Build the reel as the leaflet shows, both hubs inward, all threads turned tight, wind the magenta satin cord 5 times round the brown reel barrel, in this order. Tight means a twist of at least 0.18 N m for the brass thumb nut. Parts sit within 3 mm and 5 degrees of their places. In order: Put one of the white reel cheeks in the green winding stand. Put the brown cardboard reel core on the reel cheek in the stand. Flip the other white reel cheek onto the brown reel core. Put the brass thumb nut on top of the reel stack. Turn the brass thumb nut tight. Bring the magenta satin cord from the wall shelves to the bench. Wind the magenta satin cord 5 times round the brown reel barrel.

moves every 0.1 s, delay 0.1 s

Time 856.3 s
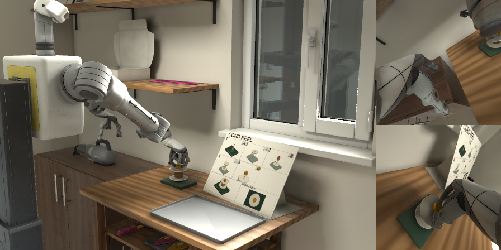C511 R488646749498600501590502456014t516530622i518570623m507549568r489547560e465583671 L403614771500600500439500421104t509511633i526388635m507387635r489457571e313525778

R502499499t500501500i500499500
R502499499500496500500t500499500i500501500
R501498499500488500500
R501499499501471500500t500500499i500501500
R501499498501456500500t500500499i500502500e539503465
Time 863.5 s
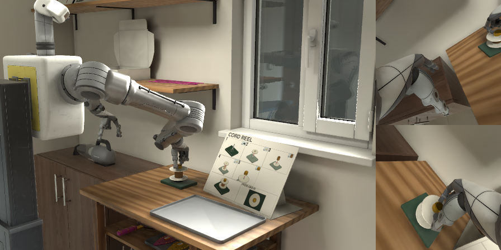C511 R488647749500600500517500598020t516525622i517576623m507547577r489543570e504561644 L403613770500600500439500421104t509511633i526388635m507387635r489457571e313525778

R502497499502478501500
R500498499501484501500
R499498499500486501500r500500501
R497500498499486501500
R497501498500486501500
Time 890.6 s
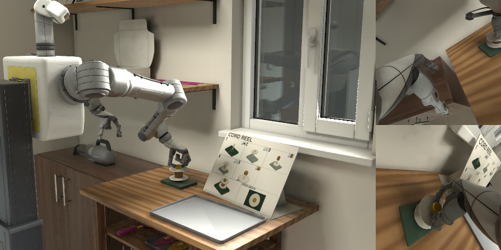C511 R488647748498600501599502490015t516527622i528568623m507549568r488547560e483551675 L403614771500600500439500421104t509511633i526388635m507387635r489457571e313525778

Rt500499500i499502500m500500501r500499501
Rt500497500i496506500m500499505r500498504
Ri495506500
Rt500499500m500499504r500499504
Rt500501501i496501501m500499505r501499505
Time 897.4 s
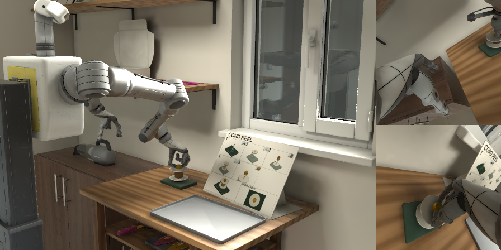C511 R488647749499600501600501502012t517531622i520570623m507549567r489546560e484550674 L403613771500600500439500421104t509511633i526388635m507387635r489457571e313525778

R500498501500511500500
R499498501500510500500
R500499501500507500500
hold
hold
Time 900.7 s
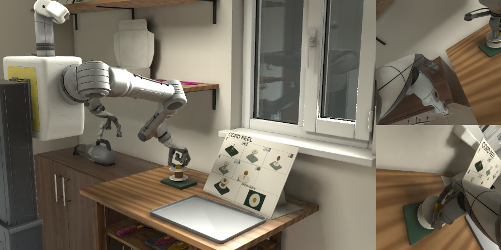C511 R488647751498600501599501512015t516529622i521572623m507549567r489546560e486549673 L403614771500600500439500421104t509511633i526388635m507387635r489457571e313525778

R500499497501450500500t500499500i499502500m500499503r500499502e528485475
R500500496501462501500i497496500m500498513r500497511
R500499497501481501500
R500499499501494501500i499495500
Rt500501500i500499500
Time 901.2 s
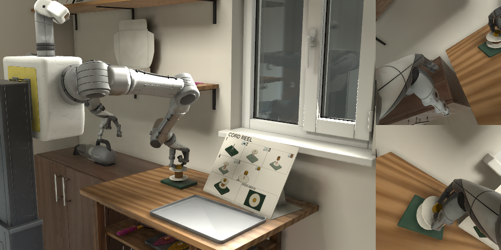C511 R488647750498600501579501561015t516527622i518571624m507547579r489543570e495544665 L403613770500600500439500421104t509511633i526388635m507387635r489457571e313525778

R500499499500501500500t500509498i501492497m500500498r500500499
R500499498500502500500t501512497i502490495m500500496r500500497
R500499498500506500500t501511497r500500497
R501499497500512500500t501512497i502489496m500500497r500500497
R500499497500516500500t501512497m500500497r500500497e490504511
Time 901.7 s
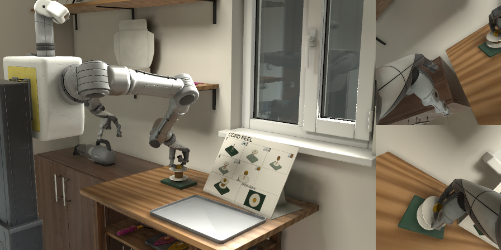C511 R488647750498600501584501554012t516529622i519568623m507547576r489543567e494545666 L403614771500600500439500421104t509511633i526388635m507387635r489457571e313525778

R500499497500519500500t501514496i502488495m500500497r500500497
R500498497500519500500t501516496i502485494m500500497r500501497
R500499496500516500500t501518494i502483492m500500497r500501497
R501499496500511500500t501520493i502481490m500500497r500501497
R501499495t502522493i503478489m500500497
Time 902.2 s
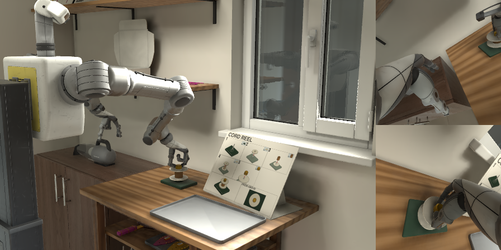C511 R488647751498600502596501528011t516530622i518569623m507547571r489545562e489547670 L403614771500600500439500421104t509511633i526388635m507387635r489457571e313525778

Rt502523492i505477488m500501498r500501498
Rt502523492m500501498
Rt502523491m500501499r500502499
Rt502523491m500501499
R500500495500504500500t502523491
R500499495499509500500t502523491
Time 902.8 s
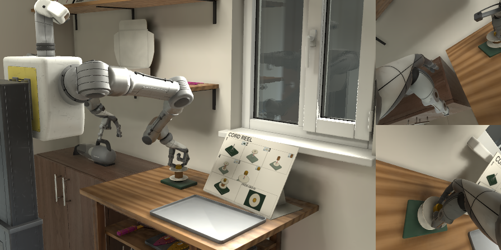C511 R488647751498600502597501526012t516530622i518569624m507548568r489547560e489548670 L403614771500600500439500421104t509511633i526388635m507387635r489457571e313525778

R500499495499509500500t502523491
R500499495500505500500t502523491
Rt502523491
Rt502523491
Rt502523491
Rt502523491
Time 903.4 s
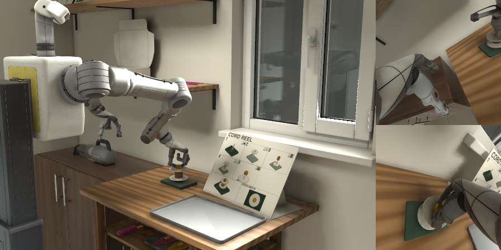C511 R488647750498600501598501517012t516530622i518569624m507549568r489547560e488549671 L403614771500600500439500421104t509511633i526388635m507387635r489457571e313525778

Rt501522492i504478489
R500499496500499500500t501511497i502489496
R500499497500496500500t500499500i498500500e499499501
R501500497500494500500i494502500e501497499
R500500496500492500500t500498500i497501499
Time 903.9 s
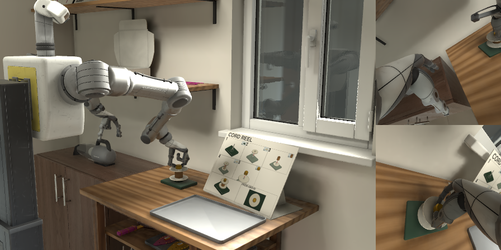C511 R488647750499600501598501522014t516529622i519570624m507549568r489547560e488548671 L403614771500600500439500421104t509511633i526388635m507387635r489457571e313525778

R500499497501486500500t500499500i499501499
R500499498501477500500t500501500i499499500m500499503r500499502
R500500498500479500500t501510497i501490496m500498511r500497510
R500499498500488500500t502519494i503481492m500499507r500497507
Rt503525491i505476488m500501500r500500501
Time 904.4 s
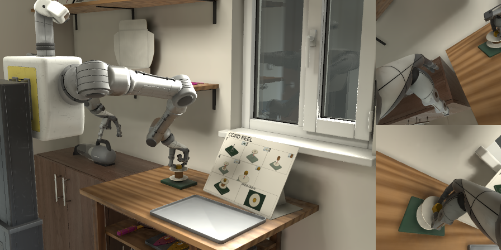C511 R488647750499600501587501549012t516530622i518569623m507547576r489544568e493546667 L403613770500600500439500421104t509511633i526388635m507387635r489457571e313525778

Rt502524491m500500497r500500497
R500499498501501501500t502524491m500500497r500500497e499499501
Rt502524491m500500497r500501497
R500499499500506500500t502524491m500500497r500501497
R500499499500515500500t502524492m500500497r500501497
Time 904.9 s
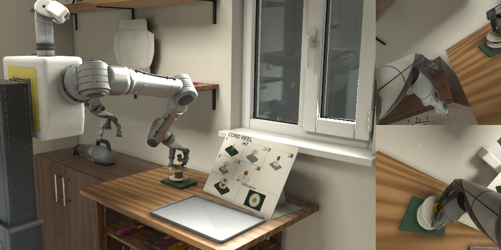C511 R488647750498600501588501548012t516530622i518569623m507547571r489545563e493545667 L403613771500600500439500421104t509511633i526388635m507387635r489457571e313525778

R499499498500521500500t502525491m500501498r500501498
R498499499500523500500t502525491i504479489m500501498e484508514
R499499499499518500500t502525491m500501499
R498499499500509500500t502525491
R499499500t502524491
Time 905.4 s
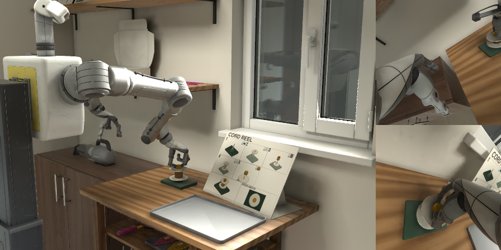C511 R488647749498600502599502517011t516531622i526568623m507549568r489546561e488548671 L403613770500600500439500421104t509511633i526388635m507387635r489457571e313525778

Rt502524491i497479488
R500499499t503524491
Rt503524491
Rt503524491
Rt503524491
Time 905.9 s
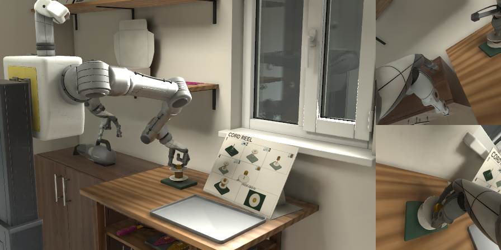C511 R488647750498600502598501517012t516530622i519569623m507549568r489546561e487548672 L403614771500600500439500421104t509511633i526388635m507387635r489457571e313525778

Rt503524491
R500499496500499500500t501514496i501487495
R499499497500497500500t500501500i500499500
R499499497500495500500t500499500i500501500
R500499497500492500500
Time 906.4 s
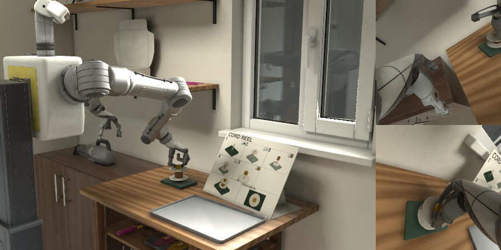C511 R488647750498600502598501520014t516530622i519570624m507549568r489546561e488548671 L403613771500600500439500421104t509511633i526388635m507387635r489457571e313525778

R500499498500487500500t500499500i500500499
R500499498500479500500
R500499498500478500500t501508498i500492497m500498511r500497510e510494491
R500500498501486500500t502517495i502484493m500498508r500498507
R500499498t502525491i503477489m500500502r500500502
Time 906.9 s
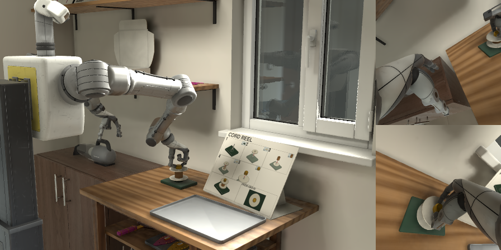C511 R488647750498600501588501548012t516529622i519569623m507547574r489544566e492546668 L403613770500600500439500421104t509511633i526388635m507387635r489457571e313525778

R500499498t502524491i504478489m500500497r500500497
Rt502525491i498479489m500500497r500500497
R502499499500501500500t503525491m500500497r500501497
R504499496500506500500t503524491i498481489m500500497r500501497
R504499495500514500500t503524491m500500497r500501497
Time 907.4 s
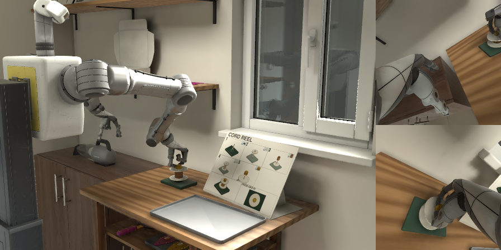C511 R486646751498600502588501547004t517535622i521564622m507547571r489545563e492546668 L403614771500600500439500421104t509511633i526388635m507387635r489457571e313525778

R505500494499520500500t502520492m500501498e488506511
R503499495499523500500t500512496i501493498m500501498r500501498e485507513
R503500494499520500500t500507499i500498501m500501498e487508511
R503500494500511500500t499503500i499501502m500501499
Rt499493503i498511506m499499512r500497511
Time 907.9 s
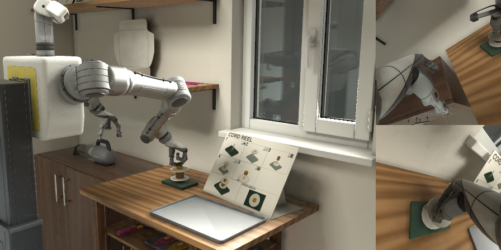C511 R487646751498600502598502517000t519543620i520555619m507548567r489546560e487548672 L403614771500600500439500421104t509511633i526388635m507387635r489457571e313525778

Ri498514506
Ri497516507
Ri497516507
Ri496516507m500500501
Ri496516506
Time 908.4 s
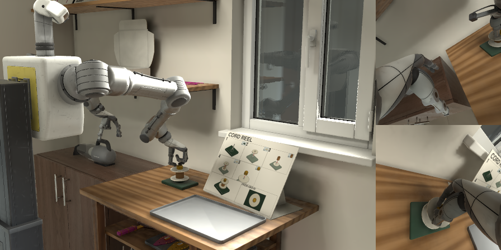C511 R487645751498600502598501517001t517537622i520561621m506547580r489543571e487548672 L403613771500600500439500421104t509511633i526388635m507387635r489457571e313525778

Ri496514506
hold
Ri500497499
Ri500494498
R499499499t500502499i501492497
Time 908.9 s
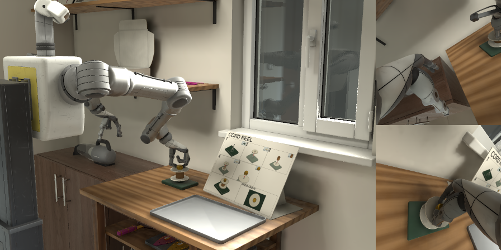C511 R488646750498600502599502517009t517535623i517574627m506547580r489543571e487548672 L404613770500600500439500421104t509511633i526388635m507387635r489457571e313525778

Ri501492497
Ri501492497
Ri501491497
Ri501491497
R499498498500501500500i501490497
R499498498500506500500i502489496
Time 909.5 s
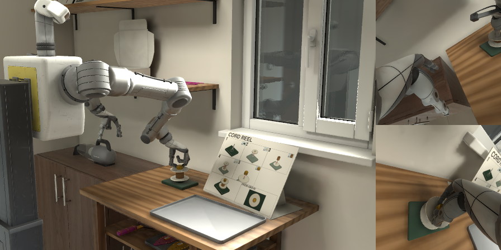C511 R488647750498600502599502517006t517536622i518570625m506546580r489543571e487548672 L403614771500600500439500421104t509511633i526388635m507387635r489457571e313525778

R498498498500510500500t500502500i502489496
Ri502488495
R497499498500502500500t501503500
R497498497i502487494
R497498497i502487494
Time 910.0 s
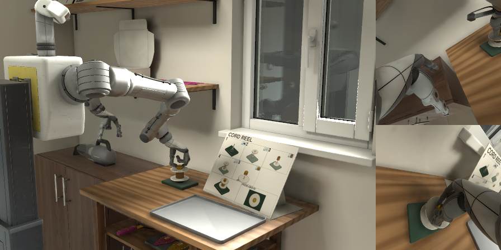C511 R488647751498600502600502507005t517536623i518569625m506547580r489543571e485549673 L403614771500600500439500421104t509511633i526388635m507387635r489457571e313525778

Ri502486494
Rt501503499i502485493
R499498498
Ri502484492
Rt501504498
Ri503484492
R498498497t501503498i503486492
Rt500500498i502489492
Rt500496499i501494493
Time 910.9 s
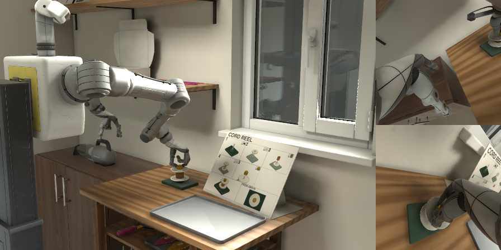C511 R489647751498600502600502507006t517534622i519567624m506546580r489543571e485550673 L403614771500600500439500421104t509511633i526388635m507387635r489457571e313525778

Rt499491499i500499494
Rt498487500i499504496
Rt498491501i498505498
Rt499496501i498506500
Ri498505501
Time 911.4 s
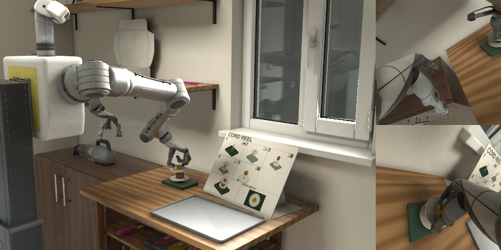C511 R488646750498600502600502507021t515522622i518571619m506547580r489543571e486549673 L403613770500600500439500421104t509511633i526388635m507387635r489457571e313525778

Ri498506503
Ri499504503
hold
R499494498i500501501
R498490497
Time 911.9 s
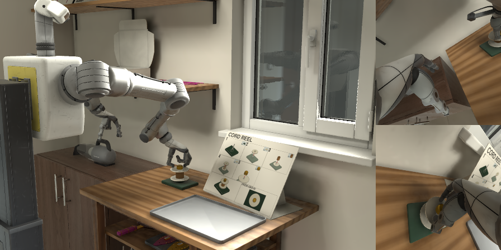C511 R488646750498600501600502507025t515521622i517579623m506547580r489543571e486549673 L403614771500600500439500421104t509511633i526388635m507387635r489457571e313525778

R499490497500499500500
R500492498500497500500
R500493499501494500500
R500494499501491500500
R500494498500488500500
